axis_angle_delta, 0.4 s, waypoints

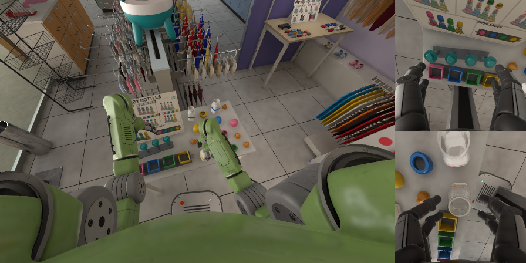R 383 -79 121, -1 0 -100, -93 -37 0, 71, tips 18 -44 147, 18 44 147, -18 44 147, -18 -44 147. L 458 265 215, 0 0 -100, 36 -93 0, 126, tips 18 74 147, 18 -74 147, -18 -74 147, -18 74 147. Base. Camera 99 -5 845, 50 -4 -87, -8 -100 0

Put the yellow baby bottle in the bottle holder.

right position: 0.0 0.0 -4.5; rotation: -0.10 -0.99 -0.08 0.4; gripper: 5.8; thumb: 0.0 0.6 0.0; index: 0.0 -0.8 0.0; middle: 0.0 -0.8 0.0; ring: 0.0 0.8 0.0
